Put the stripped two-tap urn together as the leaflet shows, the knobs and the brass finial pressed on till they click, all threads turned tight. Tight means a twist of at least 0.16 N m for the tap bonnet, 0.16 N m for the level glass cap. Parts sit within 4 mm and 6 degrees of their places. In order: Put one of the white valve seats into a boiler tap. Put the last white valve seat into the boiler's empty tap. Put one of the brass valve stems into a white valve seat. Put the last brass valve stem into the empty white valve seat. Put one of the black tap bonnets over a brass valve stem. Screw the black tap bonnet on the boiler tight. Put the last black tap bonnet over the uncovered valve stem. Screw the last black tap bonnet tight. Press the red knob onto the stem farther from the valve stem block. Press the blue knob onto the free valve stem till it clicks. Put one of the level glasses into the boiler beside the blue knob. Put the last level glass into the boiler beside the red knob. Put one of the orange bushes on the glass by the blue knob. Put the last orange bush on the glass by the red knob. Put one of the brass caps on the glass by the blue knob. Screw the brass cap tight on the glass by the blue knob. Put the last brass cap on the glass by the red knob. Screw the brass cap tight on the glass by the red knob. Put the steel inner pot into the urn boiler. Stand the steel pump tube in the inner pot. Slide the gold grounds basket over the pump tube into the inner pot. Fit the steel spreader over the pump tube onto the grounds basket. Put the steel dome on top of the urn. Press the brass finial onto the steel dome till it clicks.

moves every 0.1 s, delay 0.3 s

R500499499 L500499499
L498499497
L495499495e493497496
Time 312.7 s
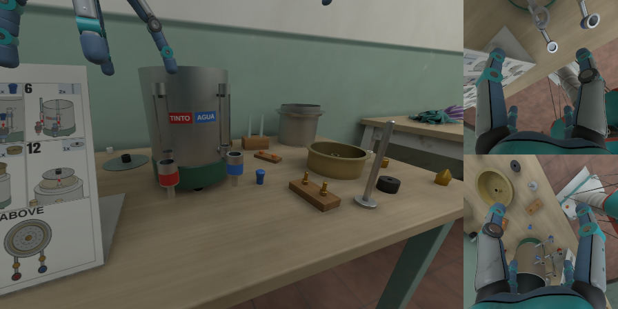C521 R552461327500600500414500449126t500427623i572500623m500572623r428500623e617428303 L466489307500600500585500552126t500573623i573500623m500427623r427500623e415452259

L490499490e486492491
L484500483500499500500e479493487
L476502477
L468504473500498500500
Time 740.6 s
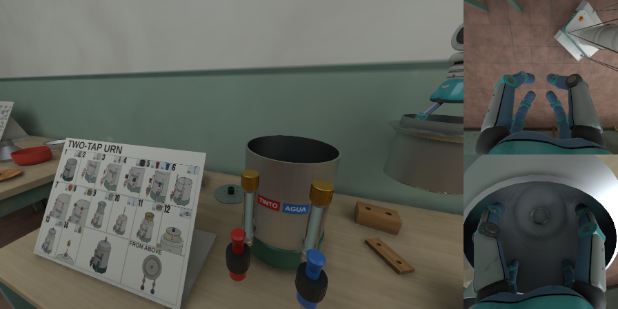C520 R626522358500600500492500400126t500427622i572500624m500568624r430500623e625445290 L384513243500600500590500543030t500522623i522500623m500478623r478500623e364464173

R456468503500499501500
R455468501
R455469500
R455470499500499500500
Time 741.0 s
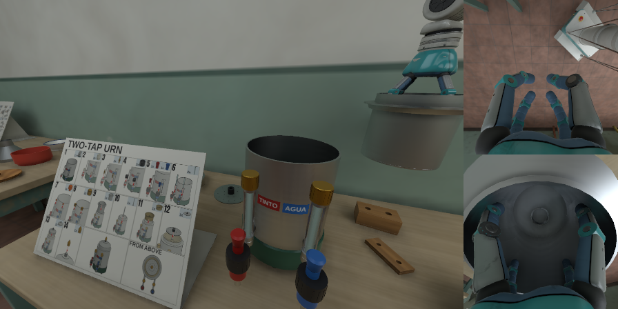C520 R607509361500600500493500400126t500426621i572500624m500568624r430500623e624445291 L384513243500600500590500543030t500522623i522500623m500478623r478500623e364464173

R454472496e492510519
R453473494500499501500
R452474492
R452476490500499500500
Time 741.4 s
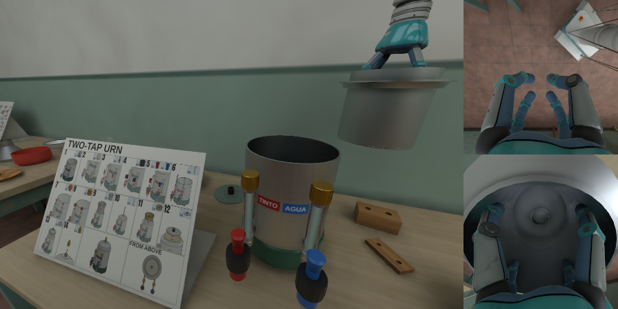C520 R587497361500600500493500400126t500426621i572500624m500568624r430500623e623450298 L384513243500600500590500543030t500522623i522500623m500478623r478500623e364464173

R452478489
R451481486500499501500
R451484483e475501522
R452488482e476493517
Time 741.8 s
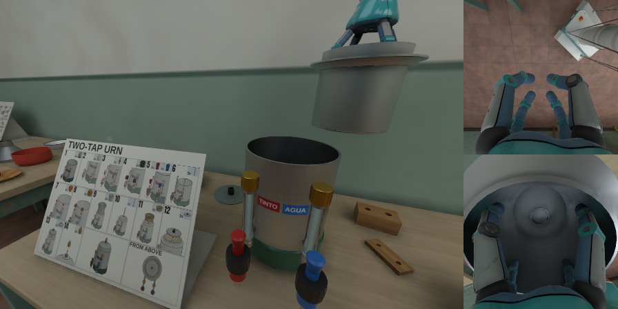C520 R566487358500600500494500400126t500426621i572500624m500568624r430500623e616455308 L384514243500600500590500543030t500522623i522500623m500478623r478500623e364464173

R456495481500499500500e477491514
R462501481
R469509483
R478517487
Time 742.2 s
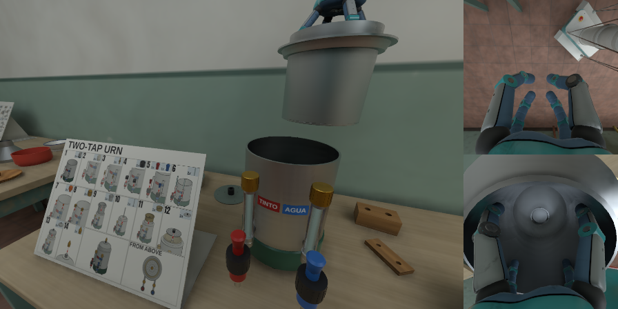C520 R542483350500600500495500400126t500426621i572500624m500568624r430500623e602454320 L384514243500600500590500543030t500522623i522500623m500478623r478500623e364464173

R487526492
R494533495
R499540497
R500546499
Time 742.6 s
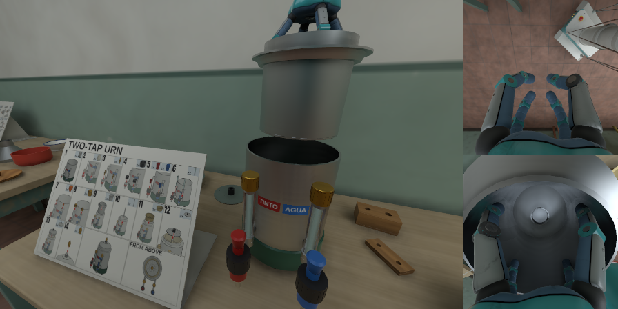C520 R531492345500600500495500400126t500426621i572500624m500568624r430500623e597457324 L384514243500600500590500543030t500522623i522500623m500478623r478500623e364464173

R500545499
R500539499
R500531499
R500523499
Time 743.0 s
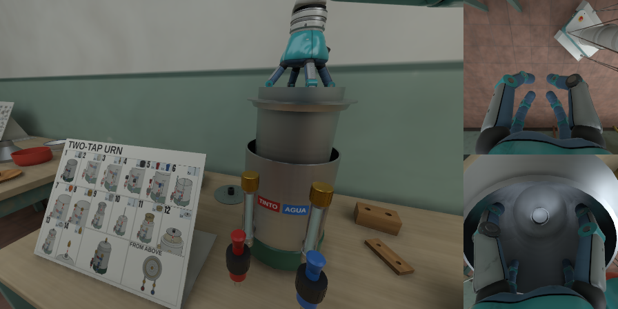C520 R530510345500600500496500400126t500426621i572500624m500568624r430500623e599463324 L384514243500600500590500543030t500522623i522500623m500478623r478500623e364464173

R501514499
R501507499
hold
R500498499
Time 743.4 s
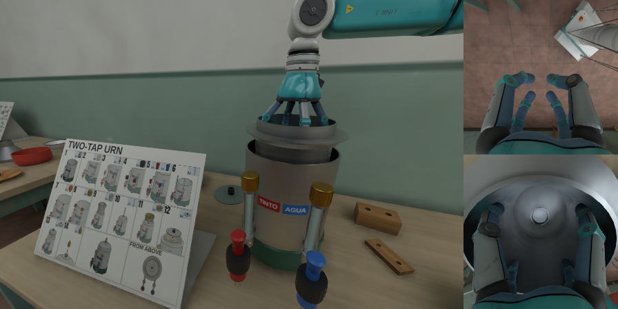C520 R530524345500600500496500400126t500426621i572500624m500568624r430500623e600469324 L384514243500600500590500543030t500522623i522500623m500478623r478500623e364464173

hold
hold
hold
R500497498
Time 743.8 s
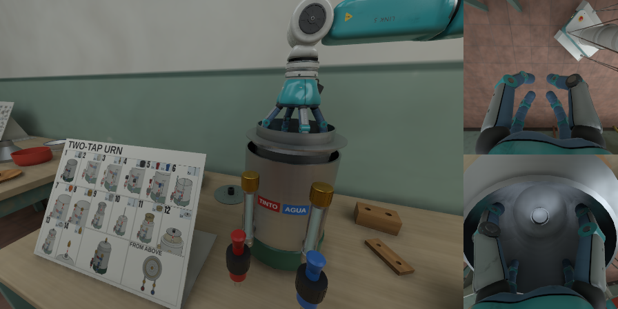C520 R530526345500600500496500400126t500426621i572500624m500568624r430500623e600470324 L384514243500600500590500543030t500522623i522500623m500478623r478500623e364464173

R499500498
R499502499
R499502499499500499500
R500502499
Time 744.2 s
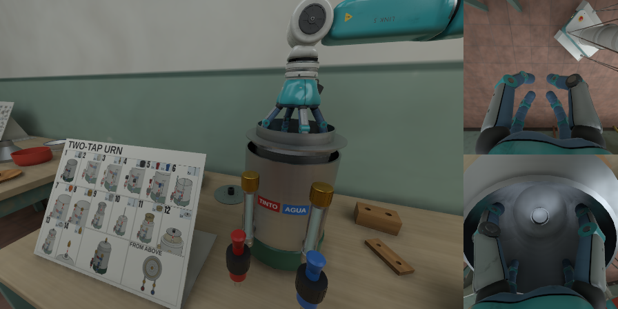C520 R530526344500600500496500400126t500426621i572500624m500568624r430500623e600470324 L384514243500600500590500543030t500522623i522500623m500478623r478500623e364464173

R500501499
R501500499
R500500498
R500500498
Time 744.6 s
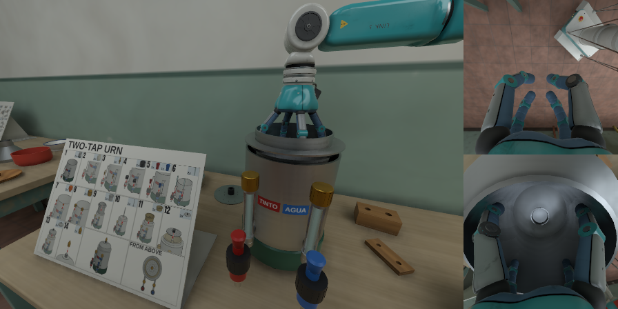C520 R530529344501600499496499400126t500426621i572500624m500568624r430500623e599472325 L384514243500600500590500543030t500522623i522500623m500478623r478500623e364464173

R500500499
R501500499
R500500499
R500500499
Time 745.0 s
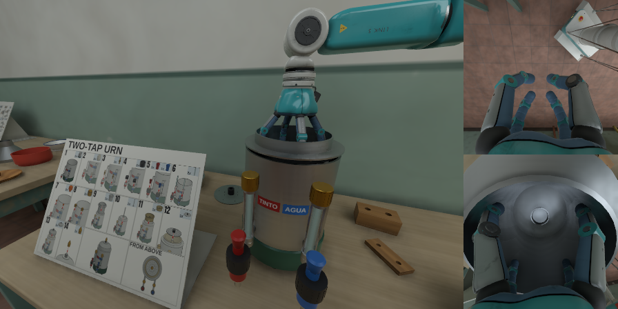C520 R530530344501600499496499400126t500426621i572500624m500568624r430500623e599472325 L384514243500600500590500543030t500522623i522500623m500478623r478500623e364464173

R500499499
R500499499
R500500499
R501500499
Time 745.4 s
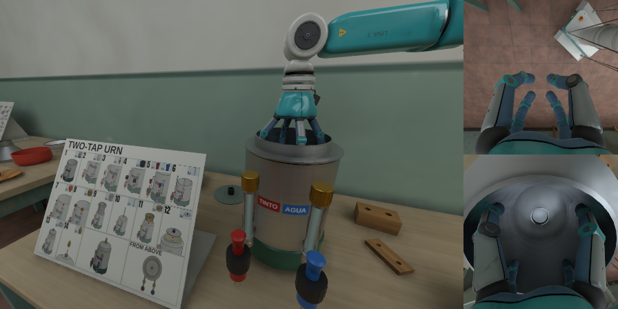C520 R530532344501600499496499400126t500426621i572500624m500568624r430500623e599473325 L384514243500600500590500543030t500522623i522500623m500478623r478500623e364464173

R501501499
R501496499
hold
hold
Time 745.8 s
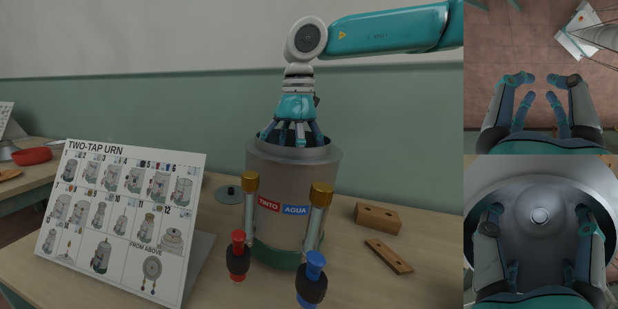C521 R534534341500600499495499400126t500426621i572500624m500568624r430500623e602475321 L387515240500600500591500542030t500522623i522500623m500478623r478500623e367466171

hold
R500497499
hold
Rt500510502i493500499m500497499r505500500
Rt500513502i489500499
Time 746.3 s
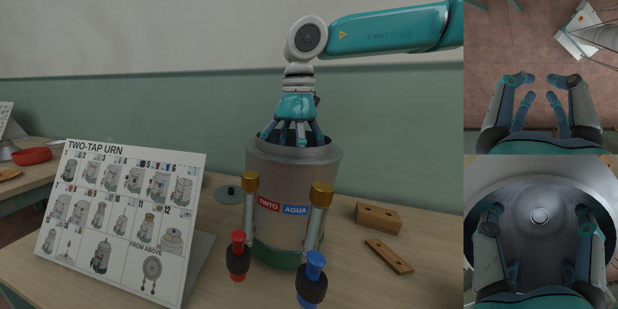C520 R530532344500600499496499400126t500426621i572500624m500568624r430500623e599474325 L384514243500600500590500543030t500522623i522500623m500478623r478500623e364464173

Rt500512502m500496499r506500500
R501500499t500504501i495500500m500495500r506500500
Rt500501500i499500500
hold
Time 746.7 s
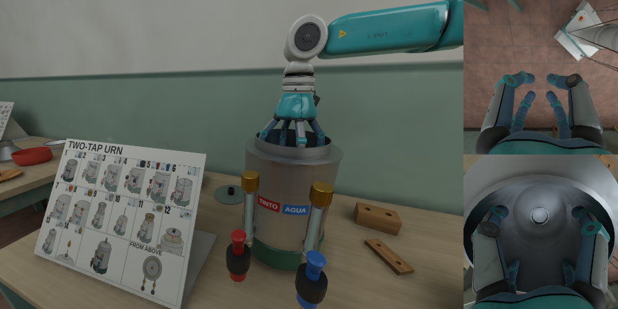C521 R534533341500600499495499400117t500435623i564500623m500565623r434500623e602475321 L387515240500600500591500542030t500522623i522500623m500478623r478500623e367466171

Rt500502500
R500497499t500511501i481500501m500481501r519500501
R500492499t500503501i494500501m500493501r506500501
R500483500t500498500i503500500m500503500r497500500
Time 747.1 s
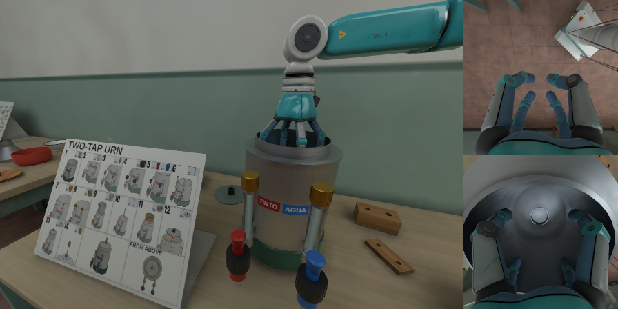C521 R534534341500600499495499400110t500438623i561500623m500561623r439500623e602475321 L387515240500600500591500542030t500522623i522500623m500478623r478500623e367466171

R501473500t500495499
R503466499m500507499r493500499
R505462498
R512465496500499500500
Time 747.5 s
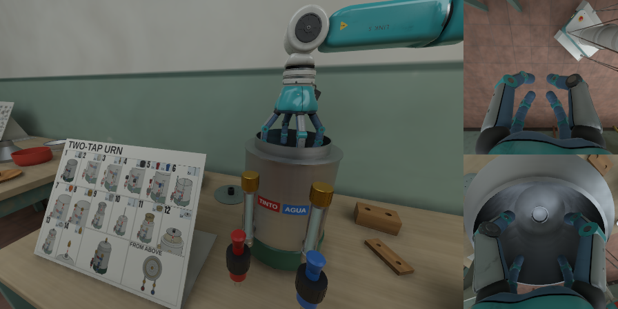C521 R534529341500600499495499400102t500441624i556500624m500556624r444500624e602474321 L387515240500600500591500542030t500522623i522500623m500478623r478500623e367466171

R524472493500497500500
R531482491501497500500
R529491490501498500500
R522497491
